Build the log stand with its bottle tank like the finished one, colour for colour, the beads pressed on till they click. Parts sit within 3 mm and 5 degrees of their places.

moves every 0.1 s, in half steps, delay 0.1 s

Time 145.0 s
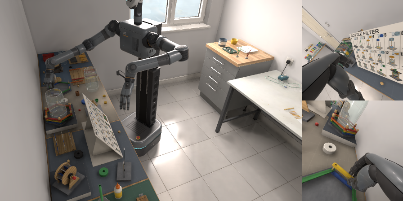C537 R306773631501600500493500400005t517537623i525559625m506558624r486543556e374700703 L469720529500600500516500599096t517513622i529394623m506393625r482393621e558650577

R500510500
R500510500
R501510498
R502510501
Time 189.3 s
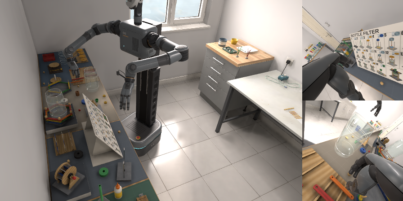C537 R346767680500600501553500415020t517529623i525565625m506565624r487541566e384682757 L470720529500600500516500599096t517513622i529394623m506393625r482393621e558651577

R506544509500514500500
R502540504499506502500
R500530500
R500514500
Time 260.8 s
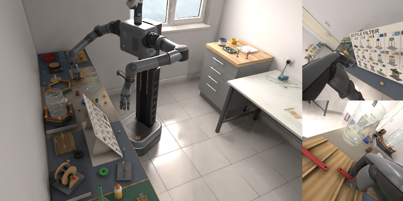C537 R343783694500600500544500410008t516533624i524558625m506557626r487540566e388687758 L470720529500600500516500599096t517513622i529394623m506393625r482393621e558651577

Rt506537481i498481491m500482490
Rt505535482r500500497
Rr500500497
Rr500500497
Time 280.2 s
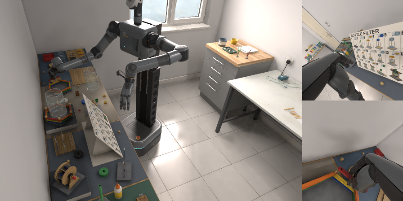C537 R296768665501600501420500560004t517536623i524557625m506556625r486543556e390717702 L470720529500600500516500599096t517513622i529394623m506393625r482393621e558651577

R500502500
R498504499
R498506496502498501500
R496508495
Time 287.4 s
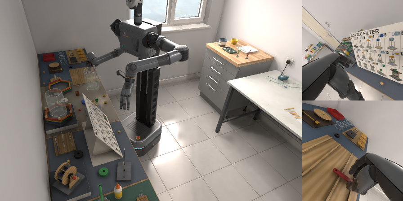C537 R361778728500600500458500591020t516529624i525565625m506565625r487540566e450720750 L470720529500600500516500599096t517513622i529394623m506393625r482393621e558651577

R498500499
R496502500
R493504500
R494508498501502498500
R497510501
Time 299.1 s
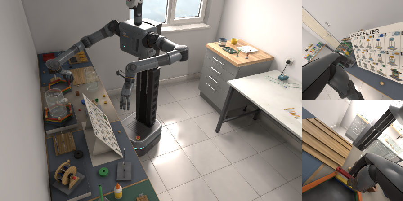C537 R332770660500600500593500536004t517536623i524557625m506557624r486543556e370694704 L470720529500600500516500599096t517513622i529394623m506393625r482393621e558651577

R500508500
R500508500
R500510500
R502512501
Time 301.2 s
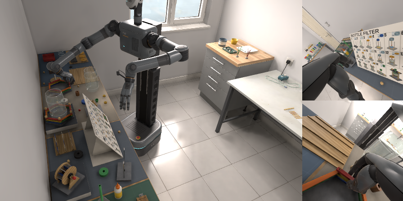C537 R332775660500600501593500537016t517531624i525563625m506563624r486543557e371695701 L470720529500600500516500599096t517513622i529394623m506393625r482393621e558651577

Rr500498506
Rt500499500r500499505
Rr500500504
hold
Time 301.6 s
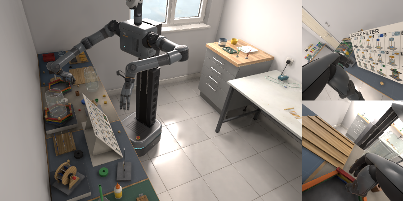C537 R333775660500600501593500537029t516524623i526569625m506569624r487540565e371695701 L470720529500600500516500599096t517513622i529394623m506393625r482393621e558651577

hold
R500496500
R500484500
R502468501
R508450505500510500500e487478542
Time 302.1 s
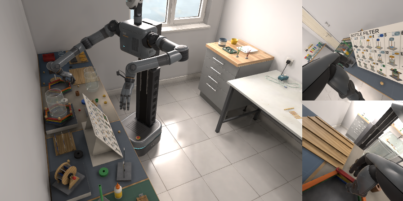C537 R332774660500600501593500537028t517524623i526569625m506569624r487540566e371695702 L470720529500600500516500599096t517513622i529394623m506393625r482393621e558651577

R517442506499520497500e483466556
R525458509499530497500e489474557
R531478511499536497500
R533492512499536494500
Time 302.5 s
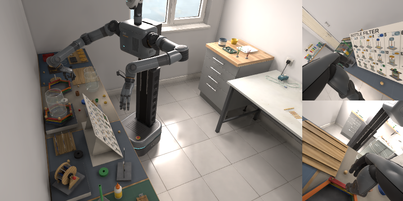C537 R336764661500600501597499524028t517524623i526569625m506569624r487540566e368690713 L470720529500600500516500599096t517513622i529394623m506393625r482393621e558651577

R532500513499536494500
R530506512499536494500
R531514511498536496500
R527528510499530497500
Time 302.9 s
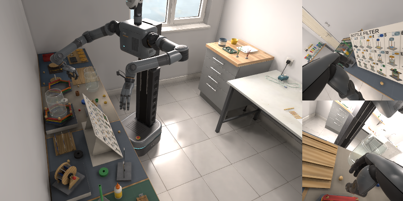C537 R343763664504600500600496497028t517524623i526569625m506569624r487540566e370690725 L470720529500600500516500599096t517513622i529394623m506393625r482393621e558651577

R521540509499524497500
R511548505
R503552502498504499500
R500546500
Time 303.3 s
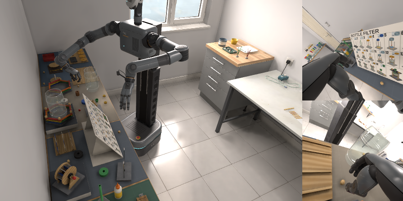C537 R348771666505600499598495479028t517524623i526569625m506569624r487540566e373692729 L470720530500600500516500599096t517513622i529394623m506393625r482393621e558651577

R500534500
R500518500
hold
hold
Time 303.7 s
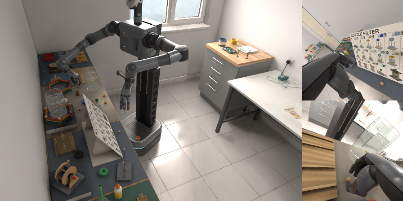C537 R348779666506600498598494479028t517524623i526569625m506569624r487540566e374696727 L470720529500600500516500599096t517513622i529394623m506393625r482393621e558651577

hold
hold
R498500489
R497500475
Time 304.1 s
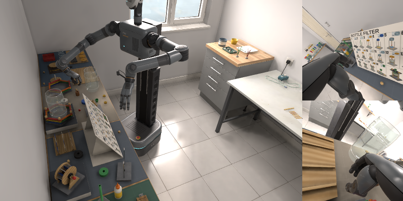C537 R348779666506600498598494479028t517524623i526569625m506569624r487540566e374696727 L470720529500600500516500599096t517513622i529394623m506393625r482393621e558651577

R495500452
R494500439
R493500448
R496500466
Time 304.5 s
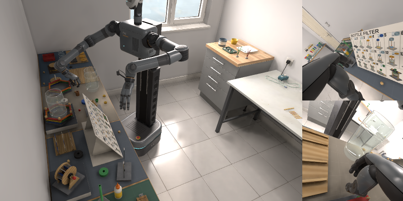C537 R347779656506600498598494479028t517524623i526569625m506569624r487540566e373698718 L470720530500600500516500599096t517513622i529394623m506393625r482393621e558651577

R498498484
hold
R498500499
hold
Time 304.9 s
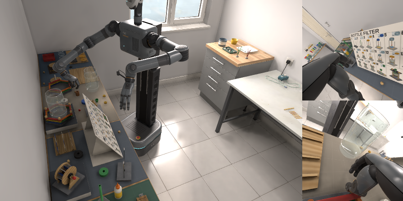C537 R346779652505600499598494479028t517525623i526569625m506569624r487540566e373698714 L470720530500600500516500599096t517513622i529394623m506393625r482393621e558651577

hold
R505490503
R509476504t499498501
R509462504501496498500
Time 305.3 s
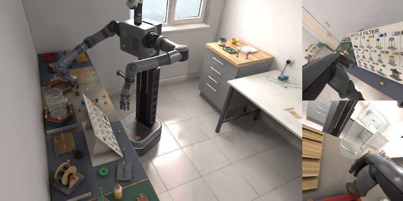C537 R347778652505600498598495479028t517525623i526569625m506569624r487540566e373698715 L470720529500600500516500599096t517513622i529394623m506393625r482393621e558651577

R506454499501488498500t500501500
R504464491500478500500t500501500
R501478484500468500500
R501492484500464500500
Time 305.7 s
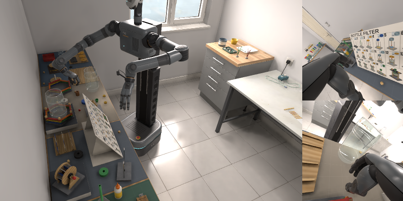C537 R348770652505600499599495488028t517524624i526569625m506569624r487540566e371696716 L470720530500600500516500599096t517513622i529394623m506393625r482393621e558651577

R501498484500464500500
R500500486502464501500
R500498486502464501500
R501498484500462500500
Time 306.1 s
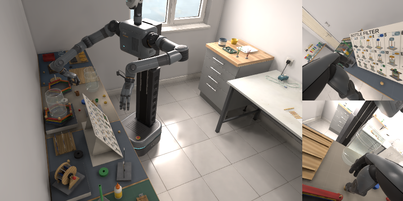C537 R348769648505600501599495515028t517525624i526569625m506569624r487540566e371695707 L470720529500600500516500599096t517513622i529394623m506393625r482393621e558651577

R501500484500462500500
R501502484502464501500e496484459
R500504486502464501500e494480461
R499508487500466500500
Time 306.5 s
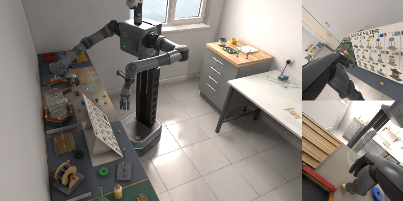C537 R348769645505600502591495542028t517525624i526569625m506569624r487540566e370694698 L470720529500600500516500599096t517513622i529394623m506393625r482393621e558651577

R500516488500470500500
R500526493500480500500
R500536496500492500500
R501538498
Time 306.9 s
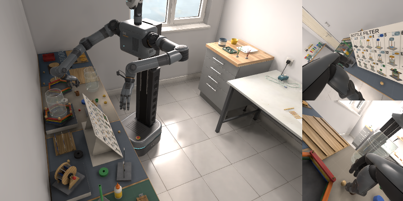C537 R348772642505600503579494561028t517525624i526569625m506569624r487540566e372693691 L470720529500600500516500599096t517513622i529394623m506393625r482393621e558651577

R500530500
R500518500
hold
hold
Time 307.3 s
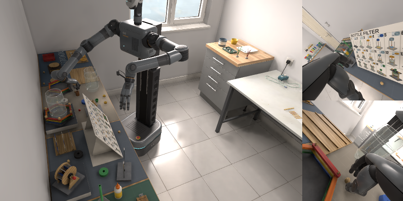C537 R348779642505600503579494561028t517525624i526569625m506569624r487540566e374695687 L470720529500600500516500599096t517513622i529394623m506393625r482393621e558651577

hold
R501502503
R503506502
R503508502500498500500
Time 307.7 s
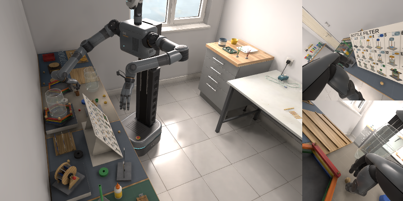C537 R348779642505600503579494561028t517525624i526569625m506569624r487540566e374696687 L470720529500600500516500599096t517513622i529394623m506393625r482393621e558651577

R503508502
R503510502
R503510502
R502510501
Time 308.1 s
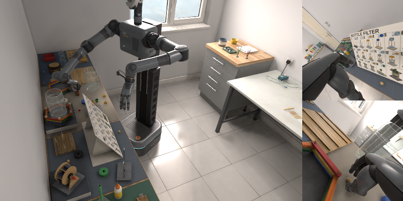C537 R349781643505600503579494562028t517525624i526569625m506569624r487540566e375696687 L470720529500600500516500599096t517513622i529394623m506393625r482393621e558651577

R500512500
R500510500
R502510501
R502510501
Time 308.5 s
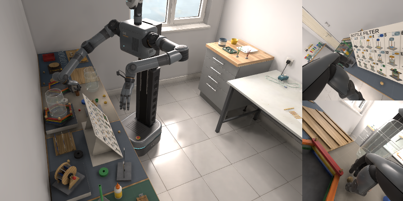C537 R349783643504600503579494562028t517525624i526569625m506569624r487540566e376697685 L470720529500600500516500599096t517513622i529394623m506393625r482393621e558651577

R502510501
R500500500
Rt500499500
hold
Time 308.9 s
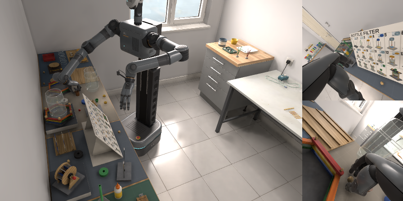C537 R349784643504600503579495562028t517525624i526569625m506569624r487540566e376697685 L470720529500600500516500599096t517513622i529394623m506393625r482393621e558651577

hold
hold
hold
R498500499t500503500i500497500m500498501
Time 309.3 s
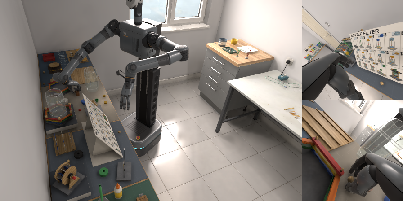C537 R349784643504600503579494562028t517525624i526569625m506569624r487540566e376697685 L470720529500600500516500599096t517513622i529394623m506393625r482393621e558651577

R494498498t500506500i499494500m500496501
Rm500495500
R498500499t500505500i499494500m500494500
Rt500501499i500498499m500498499
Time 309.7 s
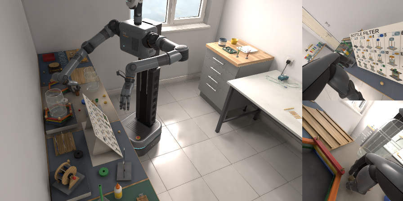C537 R348784643505600503579494562018t517530624i525564625m506565625r487540566e376697684 L470720529500600500516500599096t517513622i529394623m506393625r482393621e558651577

Rt500506499i500496499m500497499r500500499
R499500502t500502500i500498500m500497500r500500501
Rt500503500i500499500m500498500r500500501
Rt501507497i500496498m500496498r500500498
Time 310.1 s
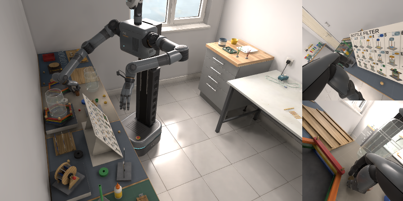C537 R348784643505600503579494562012t517533624i525561625m506561625r487540567e377697683 L470720529500600500516500599096t517513622i529394623m506393625r482393621e558651577

Rt502513496i500494498m500494497
Rt501508497i500496499m500496498r500500498
Rt500502500i500499500m500499500r500500501
Rt500498501i500501501m500501501r500500502
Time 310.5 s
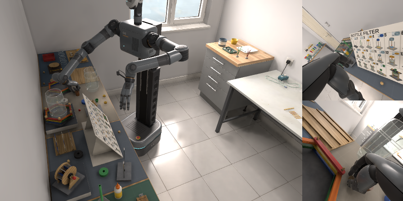C537 R348784643504600503579494562009t517535623i525560624m506560624r487540564e377697683 L470720529500600500516500599096t517513622i529394623m506393625r482393621e558651577

Rt500497501i500502501m500502501r500500502
Rt500497500i500503500m500503500
Rt500497500i500503500m500503500
Ri500503500m500503500
